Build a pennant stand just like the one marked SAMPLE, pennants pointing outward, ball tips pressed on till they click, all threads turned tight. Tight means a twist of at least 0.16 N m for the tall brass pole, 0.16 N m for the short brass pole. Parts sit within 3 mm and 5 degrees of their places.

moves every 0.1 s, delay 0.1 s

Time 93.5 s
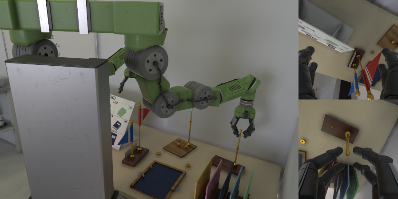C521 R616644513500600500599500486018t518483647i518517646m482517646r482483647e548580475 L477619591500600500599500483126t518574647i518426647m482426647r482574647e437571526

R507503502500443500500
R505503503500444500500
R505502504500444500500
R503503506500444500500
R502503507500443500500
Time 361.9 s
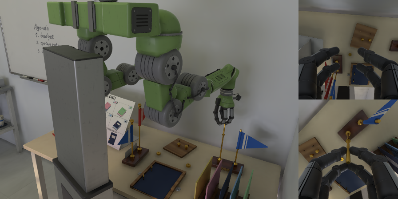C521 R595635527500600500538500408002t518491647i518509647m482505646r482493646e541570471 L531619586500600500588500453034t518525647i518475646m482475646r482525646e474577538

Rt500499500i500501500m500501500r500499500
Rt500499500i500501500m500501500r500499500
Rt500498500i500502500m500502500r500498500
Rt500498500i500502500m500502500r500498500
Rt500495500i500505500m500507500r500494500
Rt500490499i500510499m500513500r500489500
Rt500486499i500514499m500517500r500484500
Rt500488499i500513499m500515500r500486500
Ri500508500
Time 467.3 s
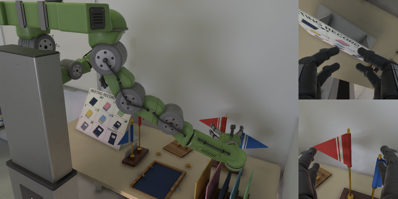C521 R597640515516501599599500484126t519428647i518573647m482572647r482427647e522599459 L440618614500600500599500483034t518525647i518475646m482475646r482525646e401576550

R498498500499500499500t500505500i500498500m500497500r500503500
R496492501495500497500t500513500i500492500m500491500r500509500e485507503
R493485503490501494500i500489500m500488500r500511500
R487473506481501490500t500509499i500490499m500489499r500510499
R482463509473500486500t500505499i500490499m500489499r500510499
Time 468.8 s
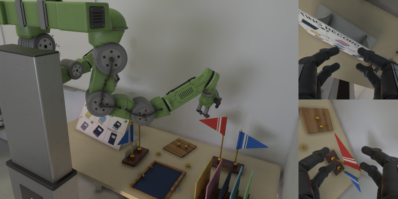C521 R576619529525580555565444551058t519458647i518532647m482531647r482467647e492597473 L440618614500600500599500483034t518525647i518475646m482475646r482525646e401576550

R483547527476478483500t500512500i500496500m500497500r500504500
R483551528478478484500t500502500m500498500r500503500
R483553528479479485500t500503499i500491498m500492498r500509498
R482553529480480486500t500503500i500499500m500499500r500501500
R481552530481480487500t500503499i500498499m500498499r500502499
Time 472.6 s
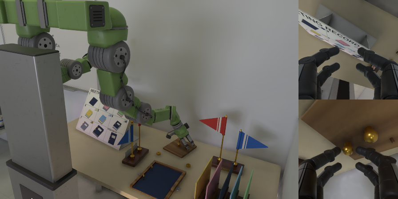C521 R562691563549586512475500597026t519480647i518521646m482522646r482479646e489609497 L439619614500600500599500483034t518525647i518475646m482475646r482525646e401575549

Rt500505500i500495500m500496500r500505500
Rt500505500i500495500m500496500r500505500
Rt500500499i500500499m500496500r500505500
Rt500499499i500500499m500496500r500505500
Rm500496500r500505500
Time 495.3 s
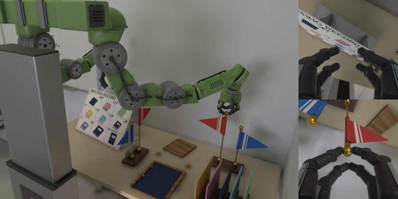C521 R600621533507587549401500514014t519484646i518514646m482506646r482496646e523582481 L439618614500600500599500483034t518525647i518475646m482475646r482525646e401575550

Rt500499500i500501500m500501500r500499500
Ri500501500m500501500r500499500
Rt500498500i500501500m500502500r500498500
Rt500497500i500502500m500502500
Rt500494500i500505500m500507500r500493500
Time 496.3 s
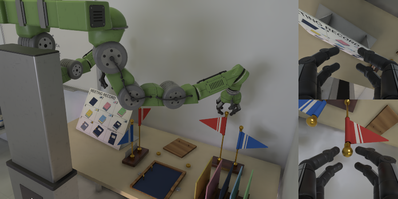C521 R600621533507587549401500514029t519477647i518522646m482521647r482479647e523582481 L440618614500600500599500483034t518525647i518475646m482475646r482525646e401575549

R498497500
R498491499
R498485499
R499484499
R498487500
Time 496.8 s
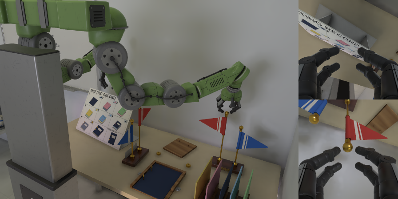C521 R600618533507587549401500514028t519478647i518522646m482522647r482478647e523581481 L440618614500600500599500483034t518525647i518475646m482475646r482525646e401575549

hold
hold
R499499499
hold
Rt500503500i500498500m500497500r500503500
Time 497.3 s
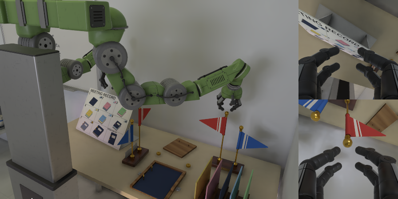C521 R600615533507587549401500514028t519478647i518522646m482522647r482478647e523579481 L440618614500600500599500483034t518525647i518475646m482475646r482525646e401575549

Rt500505500i500496500m500495500r500505500
Ri500496500m500495500r500505500
Rt500505500i500496500m500495500r500505500
R498499500t500505500i500496500m500495500r500505500
Rt500505500i500496500m500495500r500505500
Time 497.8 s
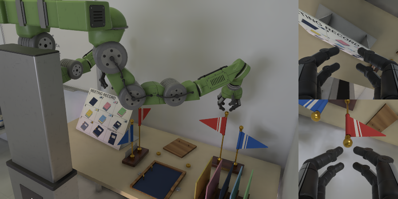C521 R600615533507587549401500514017t519484647i518517646m482516647r482484647e523579481 L440618614500600500599500483034t518525647i518475646m482475646r482525646e401575549

Rt500505500i500496500m500495500r500506500
Rt500505500i500496500m500495500r500506500
Rt500505500i500496500m500495500r500506500
Rt500505500i500495500m500495500r500506500
Rt500505500i500495500m500494500r500505500
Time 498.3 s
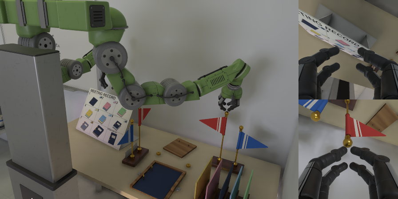C521 R600615533507587549401500514004t519492647i518512646m482509647r482492647e523579481 L440618614500600500599500483034t518525647i518475646m482475646r482525646e401575549

Ri500495500
Ri500495500
Rt500504498i500495498m500493497r500507497
Rt500505498i500494497m500492496r500509496
Rt500504498i500496498m500493497r500507497
Rt500504498i500495498m500493497r500507497
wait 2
R498502500
R498505500m500494497
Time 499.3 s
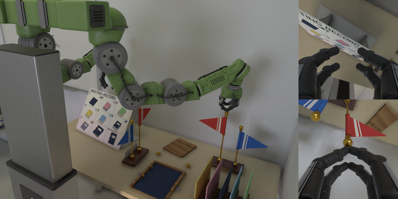C521 R600615533507587549401500514000t519496646i518508647m482506647r482494647e523579481 L440618614500600500599500483034t518525647i518475646m482475646r482525646e401575549

R498506499
R498508499t500506497i500491496m500490495r500511495
R499510499
R499510500
R499511499m500489496
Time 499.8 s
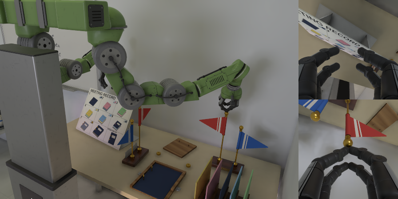C521 R600616533508586550401501514000t518496646i518508646m482506647r482494647e523580481 L439618614500600500599500483034t518525647i518475646m482475646r482525646e401575550

Rr500511495
R498511499
hold
hold
R500502499
R499502498
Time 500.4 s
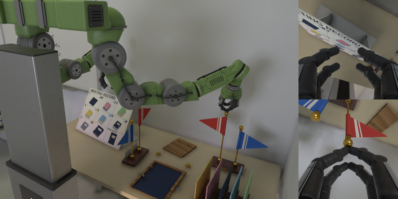C521 R600616533508587549401501514000t518495646i518508646m482506647r482494647e523580481 L439618614500600500599500483034t518525647i518475646m482475646r482525646e401576550

R496493494500500501500
R491482489500500501500
R479475486
R466477484t500507497i500490496m500488494r500512494
R455485485t500508497i500489496m500487494r500514494
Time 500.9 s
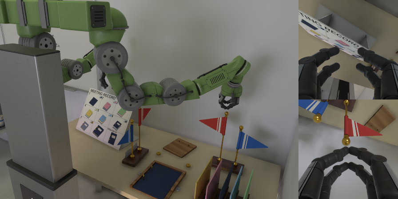C521 R597611529507587549401500514000t519496646i518507646m482506647r482494647e521579479 L440619614500600500599500483034t518525647i518475646m482475646r482525646e401575549

R452493487t500509497i500487495m500485493r500515493
R461499491t500510496i500486494m500484492r500516492
R474500495500499502500t500509496i500487494m500485493r500515493
R487500498t500507497i500488495m500487494r500513494
Rt500502498i500495498m500494497r500506497
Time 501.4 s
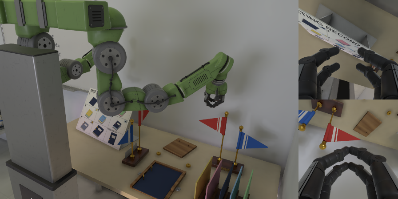C521 R578607523507587549401500515000t519497647i518508647m482505647r482494647e505584474 L439618614500600500599500483034t518525647i518475646m482475646r482525646e401575550

R499500499t500501499i500498499m500496498r500504498
hold
Rt500503498i500496498m500495497r500506497
B502494500
B505484500
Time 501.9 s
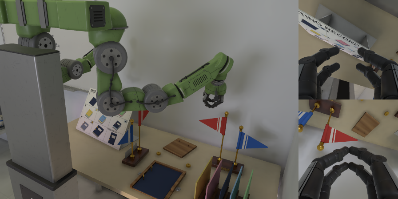C521 R577607523506587549401499514000t519495646i518508647m482506647r482494647e505584474 L440618614500600500599500483034t518525647i518475646m482475646r482525646e401575550

B510471500
Rr500505497 B513461500
B516452500
B518446500
Rm500495498r500505498 B519443500
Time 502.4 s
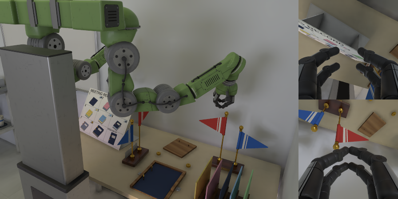C521 R592607520506587549401499514000t519495646i518508646m482506647r482494646e521584471 L455619611500600500599500483034t518525647i518475646m482475646r482525646e417575546

B519444501
B518447501
Rt500502499m500496498r500505498 B516453500
B513461500
Ri500497498 B509471500
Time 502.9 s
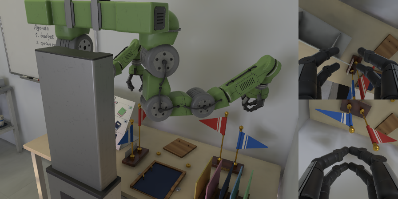C521 R622607514506587549401499514000t519495646i518508646m482506647r482494647e550584465 L485618604500600500599500483034t518525647i518475646m482475646r482525646e445576540

B505483500
Rr500504498
hold
hold
hold
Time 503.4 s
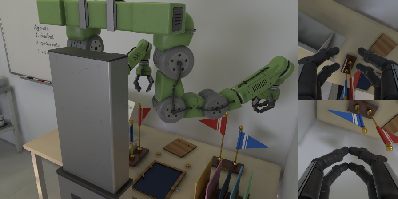C521 R630607512506587549401499514000t519495646i518508646m482506646r482493646e557584463 L493618602500600500599500483034t518525647i518475646m482475646r482525646e453576538

hold
hold
hold
hold
Ri500496499
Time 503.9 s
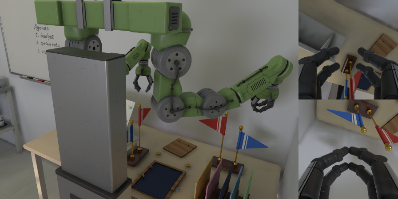C521 R630608512506587549401499514000t519495646i518508646m482506646r482493646e558584463 L493619602500600500599500483034t518525647i518475646m482475646r482525646e454575538

hold
hold
R501498502498501500500m500497498
R506497506494502501500
R512504512488504503500
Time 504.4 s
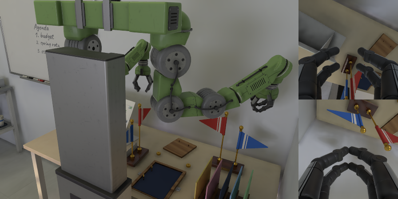C521 R630607512506587548401499514000t519495646i518508646m482506646r482493646e558583463 L492618602500600500599500483034t518525647i518475646m482475646r482525646e454575538

R517516517482507505500
R518533519481508505500
R516548517482507504500
R513558513484506503500
R511559511487506502500
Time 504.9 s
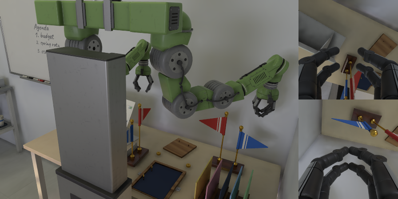C521 R638620520502598522403497525000t519495646i518508646m482507646r482494646e569579475 L492619603500600500599500483034t518525647i518475646m482475646r482525646e454576538

R509559509489505501500r500503498
R508557507491504500500
R506545505493503499500
R503531504495502499500
R501515502
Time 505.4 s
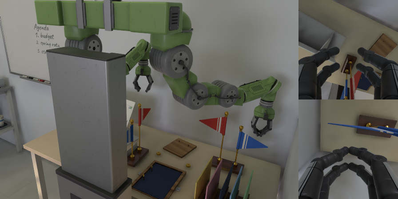C521 R644649524499600502405498533000t519495646i518508646m482506646r482493646e576581485 L492618602500600500599500483034t518525647i518475646m482475646r482525646e454576538

R499506500
hold
hold
R497502496
R496507492
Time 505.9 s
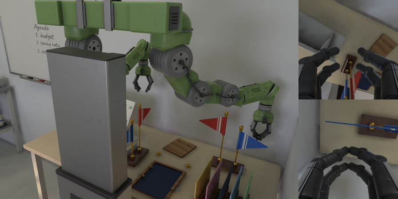C521 R644653524500600500406500533000t519495646i518508646m482506646r482493646e577582486 L492618602500600500599500483034t518525647i518475646m482475646r482525646e454575538

R494512486500502500500
R493514482500503500500
R494510483500505500500
R495505487500507499500
R497500491500508499500
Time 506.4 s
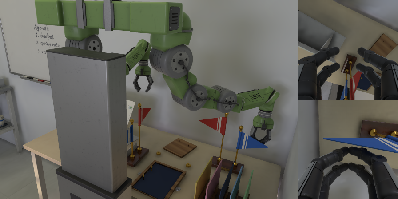C521 R642659518500600500407500537000t519495646i518508646m482506646r482493646e574587482 L492618602500600500599500483034t518525647i518475646m482475646r482525646e454575538

R497500494500507500500
R498499496500505500500
R498499497500503500500
hold
hold
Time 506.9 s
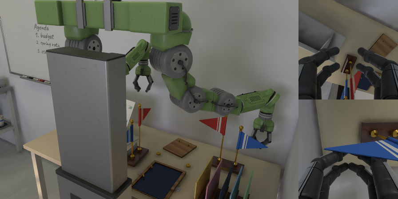C521 R642660515500600500412500547000t519495646i518508646m482506646r482493646e572589480 L492619602500600500599500483034t518525647i518475646m482475646r482525646e454575538

hold
R499498502t500500499i500499499m500499499r500502499
R501495504499501500500t500492500i500506500m500507500r500493500
R503486507t500484501i500514501m500516501r500484501
R505476508t500483501i500515501m500518501r500482501
R507467505t500489500m500513501r500487501
